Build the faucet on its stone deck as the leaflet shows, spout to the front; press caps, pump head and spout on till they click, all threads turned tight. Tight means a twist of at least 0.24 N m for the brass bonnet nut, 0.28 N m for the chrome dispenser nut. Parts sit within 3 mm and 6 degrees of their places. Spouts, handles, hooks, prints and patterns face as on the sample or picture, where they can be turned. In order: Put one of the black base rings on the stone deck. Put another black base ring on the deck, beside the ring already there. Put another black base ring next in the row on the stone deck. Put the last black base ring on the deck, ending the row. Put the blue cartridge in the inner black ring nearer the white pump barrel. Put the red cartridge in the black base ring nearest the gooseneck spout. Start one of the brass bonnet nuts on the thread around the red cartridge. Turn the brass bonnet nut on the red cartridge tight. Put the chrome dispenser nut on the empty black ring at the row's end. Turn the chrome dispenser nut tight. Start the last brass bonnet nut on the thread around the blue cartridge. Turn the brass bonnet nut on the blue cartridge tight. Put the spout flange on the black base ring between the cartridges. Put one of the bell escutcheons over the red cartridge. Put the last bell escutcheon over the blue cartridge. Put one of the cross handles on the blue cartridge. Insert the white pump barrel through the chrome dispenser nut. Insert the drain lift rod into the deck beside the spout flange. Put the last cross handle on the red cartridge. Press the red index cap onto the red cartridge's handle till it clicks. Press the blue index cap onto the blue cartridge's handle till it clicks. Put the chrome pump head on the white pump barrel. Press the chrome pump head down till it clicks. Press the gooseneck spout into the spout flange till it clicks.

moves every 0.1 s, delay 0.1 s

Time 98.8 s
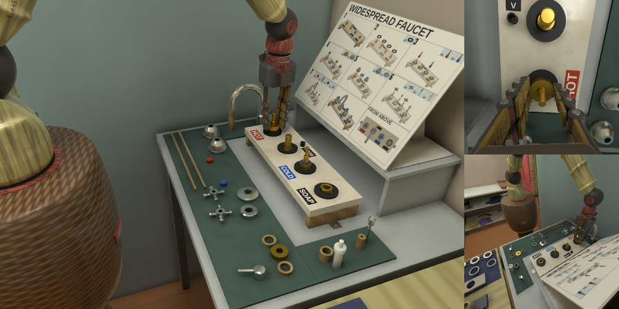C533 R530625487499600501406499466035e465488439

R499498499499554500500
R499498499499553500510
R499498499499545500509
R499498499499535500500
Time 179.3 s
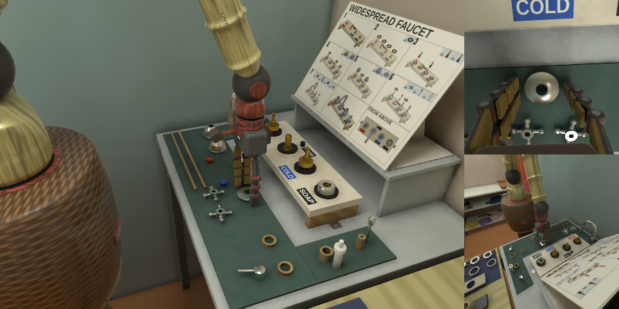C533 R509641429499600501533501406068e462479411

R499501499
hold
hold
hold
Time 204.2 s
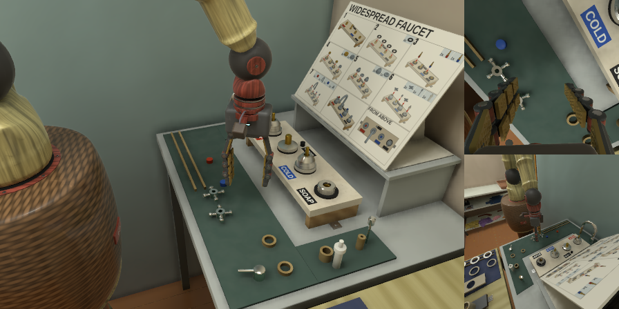C533 R507625418500600501598500482070e452468403

R475512486500483500500
R473513484500483500500
R474514484500484500500
R480515489500490500500
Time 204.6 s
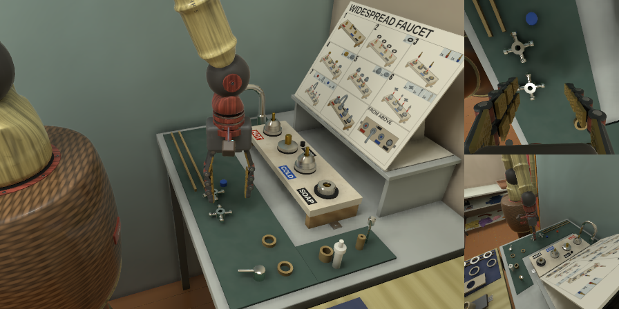C533 R495632411500600501599500511070e451469401

R489514494500496500500
R496508498
hold
R500498499500500500500
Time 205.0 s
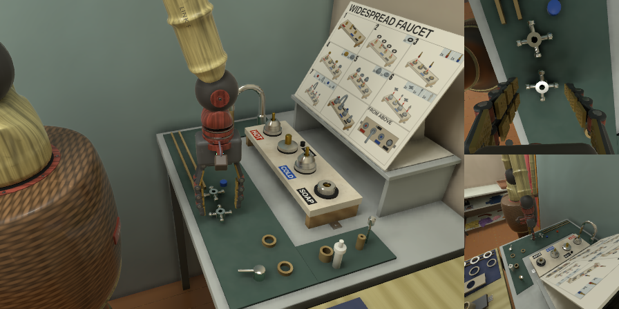C533 R492637410500600501599500514070e453471401

hold
R499499499
R499505499
R499510498
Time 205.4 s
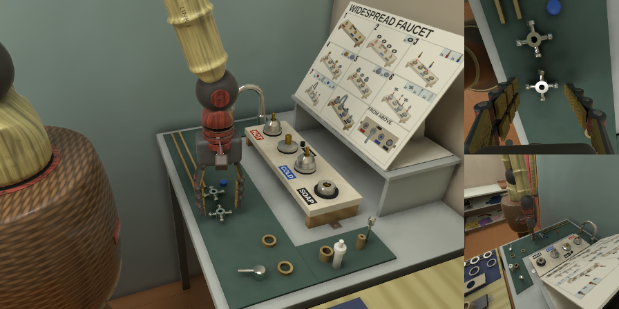C533 R492637410500600501599500515070e453471401

R499511498
R499508499500500500474
R499505499
hold
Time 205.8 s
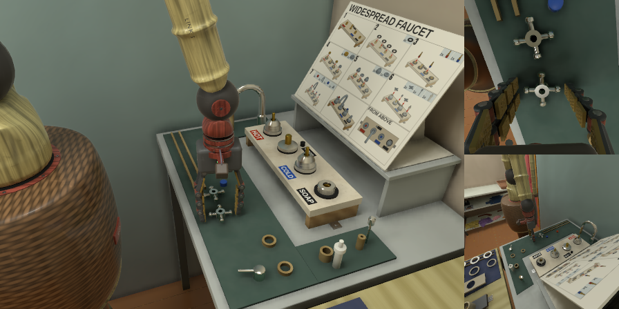C533 R492642410500600500599500515070e456474401

R499499499
hold
hold
hold
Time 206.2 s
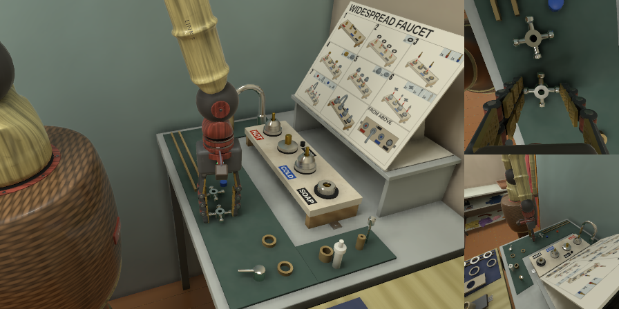C533 R492642410500600500599500515055e456475401

hold
hold
R501489500
R504480502500501500500
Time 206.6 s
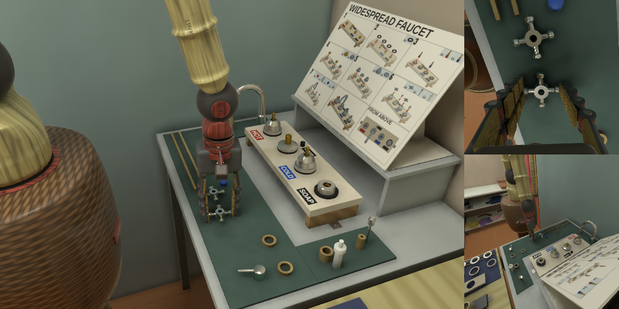C533 R492641410500600500599500515054e455474401

R513474507500507500500
R521474512500513500500
R527477514500516500500
R526481514500518500500
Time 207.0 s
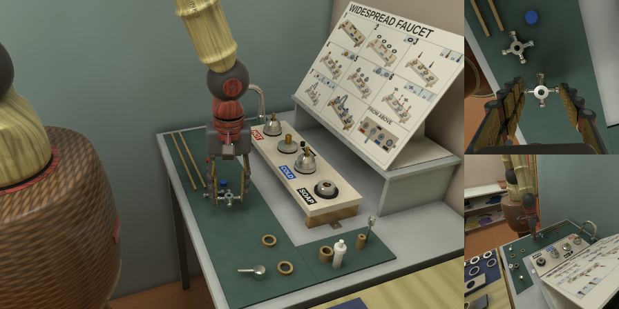C533 R501631415500600500600500498054e453469402

R523483513500519500500
R521483512500519499500
R520484511500518499500
R520485510500518500500
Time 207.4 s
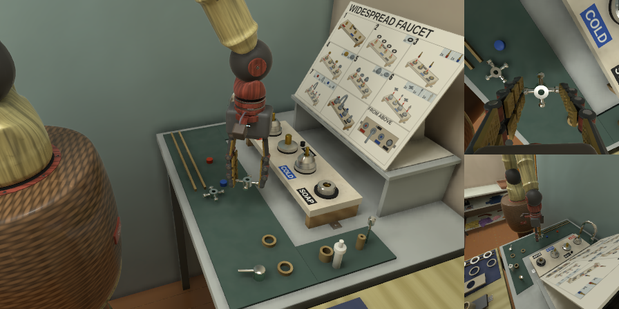C533 R510625420500600500596500473054e453468404

R520486510500518500500
R520485511500518499500
R519485511500519499500
R519485510500519500500
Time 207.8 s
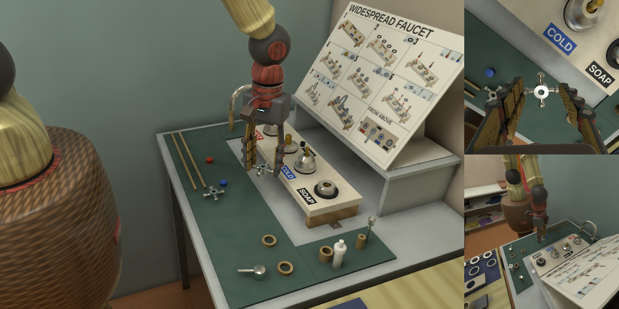C533 R519619425500600499585499448054e455468406

R520485510501518500500
R520485510501518499500
R520485511500518499500
R521484512500518500500
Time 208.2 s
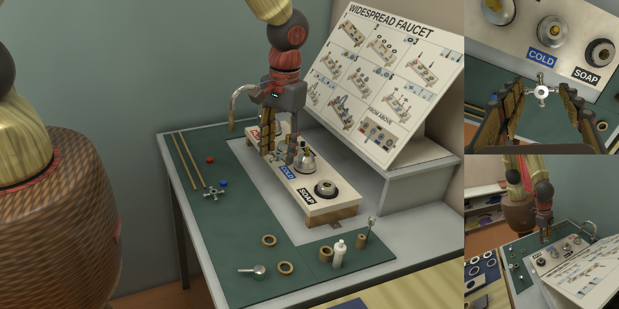C533 R529613430500600500565499424054e457469408

R523484513500518500500
R524486513500518500500
R527491515500517499500
R528496515500515499500
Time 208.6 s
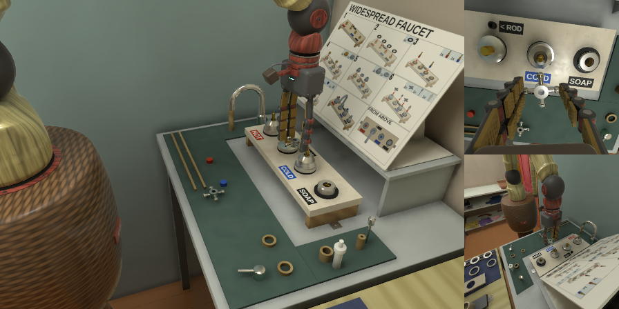C533 R540608436500600499542499409054e462472411

R520503511500510500500
R510508505
R502506500501501499500
hold
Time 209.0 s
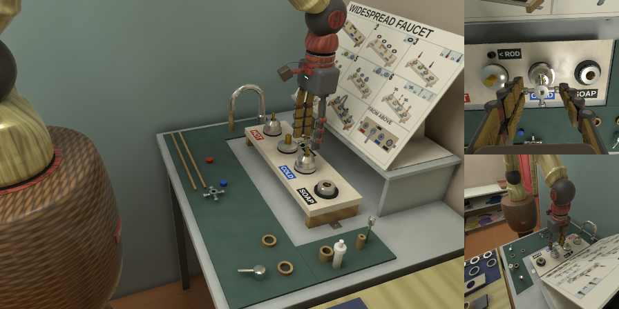C533 R546611440499600499534499406054e467476413

R499497499
hold
hold
R500502499501501500500
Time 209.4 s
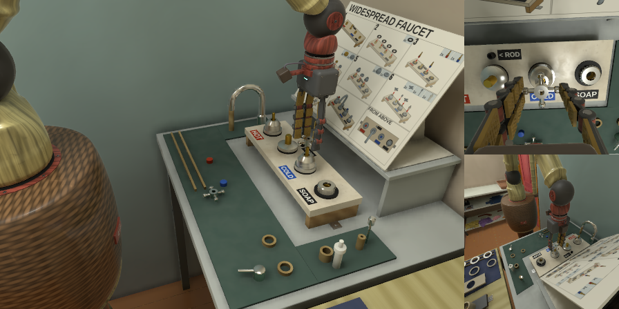C533 R546611440500600500534500406054e467477413

R499505498502502499500
R499506498
R498505498
R498506499
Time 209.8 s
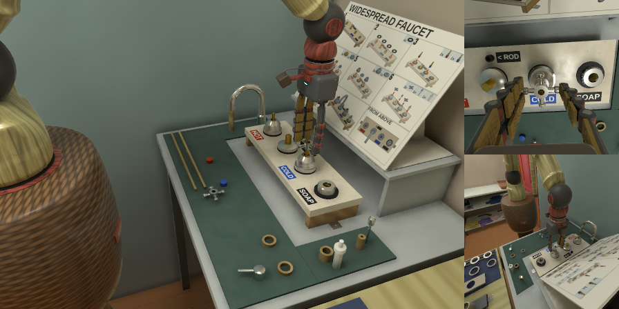C533 R546614440501600501532501405054e468478412

R498507499
R498510499
R498512499
R498512499
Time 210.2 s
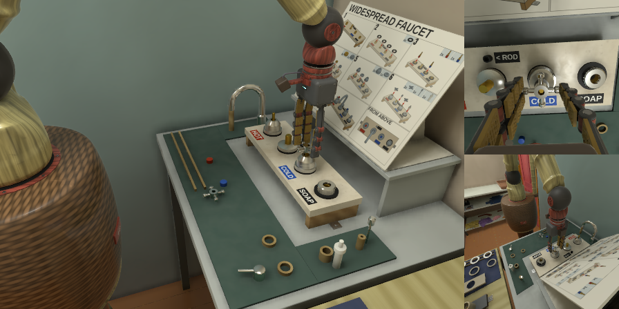C533 R546616440501600501532501405054e468479413

R497511499
R497509498
R496508498
R496510498
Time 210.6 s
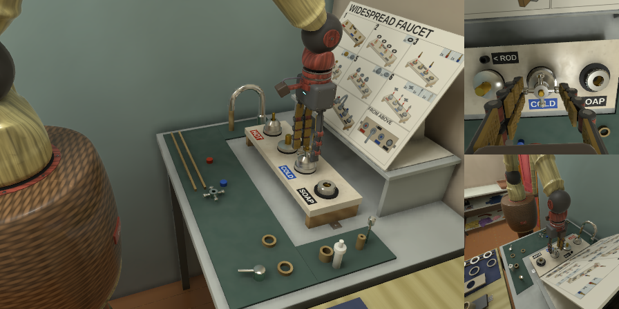C533 R546618440502600501532501405054e470480413

R495512498
R494514498
R494516497
hold
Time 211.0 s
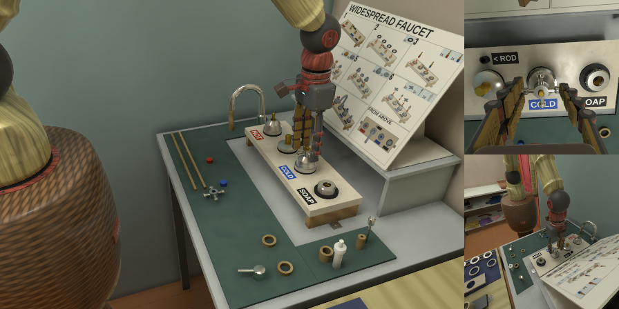C533 R546619440502600502532501405054e470481413

hold
hold
R495511498500500501518
R497507499
R498503499
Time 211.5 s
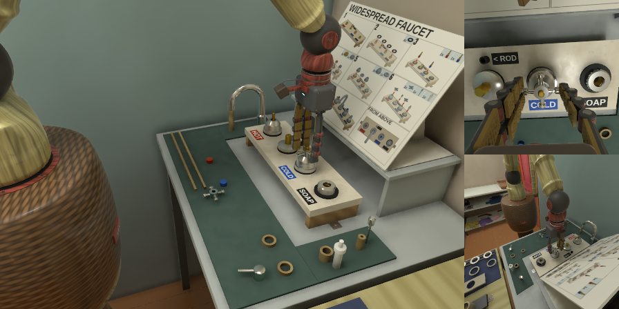C533 R546619440502600502532501405054e470481413

R499500500
R500497500
R499494499500500500500
hold
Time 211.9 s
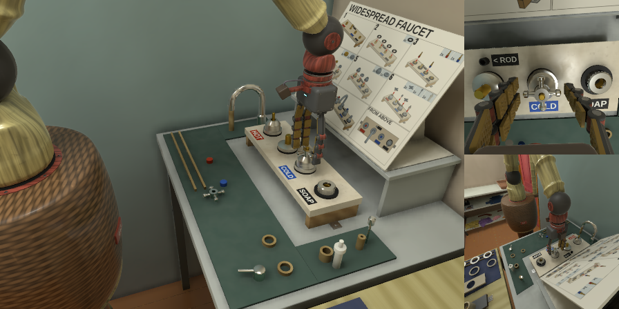C533 R546619440501600502532501405072e470481413

hold
hold
hold
R500489499
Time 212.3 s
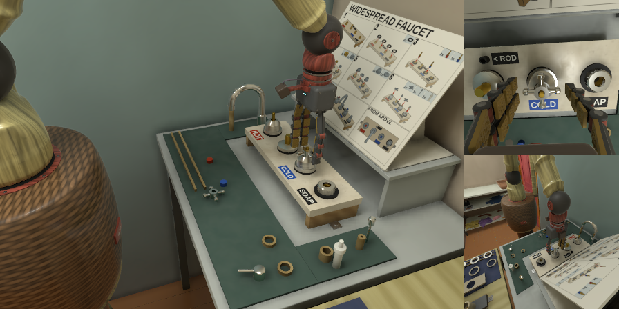C533 R546619440501600502532501405072e470481413

R499479498500500500465
R499473493
R499475486
R502483473
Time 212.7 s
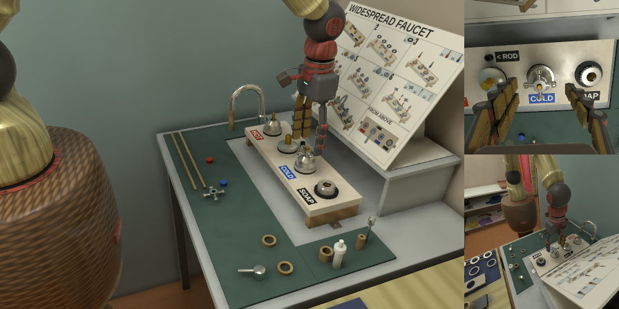C533 R546611438501600502532501405071e467477412

R503494459
R504502451
R505505449499499500500
R503507448
